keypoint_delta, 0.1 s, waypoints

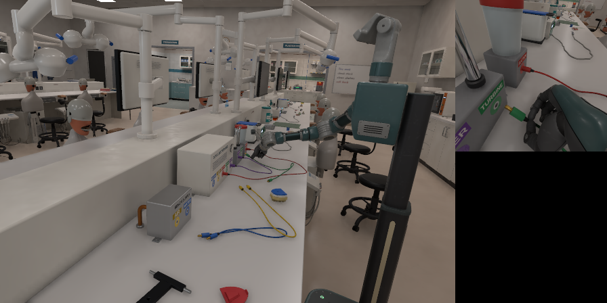R 178 499 1644, -49 86 14, 28 0 96, 0, tips 16 37 107, 20 51 108, 7 44 66, -10 42 59, -21 41 53. Base. Camera 1385, 2 27 96, 100 -6 0

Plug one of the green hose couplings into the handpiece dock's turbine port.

R503499500501502498501502498t502505498i500497498m500500499r500500500l500500499 B500500500
